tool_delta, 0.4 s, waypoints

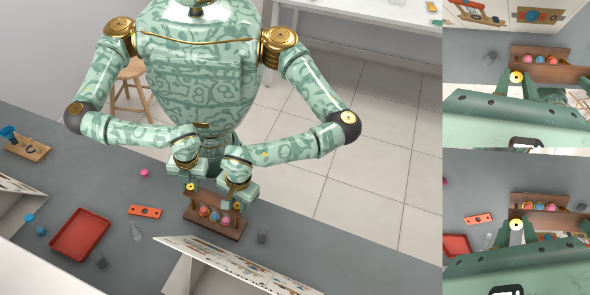R -111 851 590, 0 100 -1, 99 0 -17, 26. L 29 852 522, 1 100 1, -81 0 58, 26. Base. Camera 1002, -2 75 66, 100 2 0

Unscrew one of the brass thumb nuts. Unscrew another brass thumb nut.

R501501500500501431520 L500499500500501431520 B500500500
